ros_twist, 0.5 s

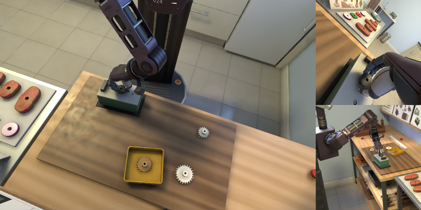R 462 -120 100, 0 -1 -100, -22 -98 1, 23, tips 14 20 104, 20 56 105, 5 57 105, -9 36 47, -18 35 43. Base. Camera 818 -13 665, -48 4 -88, -8 99 9

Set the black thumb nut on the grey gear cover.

twist: {linear: {x: 0.000, y: 0.000, z: 0.000}, angular: {x: 0.00, y: 0.01, z: 1.31}}
gripper: {position: 0.038}
thumb: {thumb_x: -0.002, thumb_y: -0.032, thumb_z: 0.004}
index: {index_x: 0.001, index_y: 0.023, index_z: 0.002}
middle: {middle_x: 0.000, middle_y: 0.023, middle_z: 0.002}
ring: {ring_x: 0.000, ring_y: -0.002, ring_z: 0.006}
little: {little_x: -0.001, little_y: -0.002, little_z: 0.006}
cmd_vel: {linear: {x: 0.000, y: 0.000}, angular: {z: 0.000}}
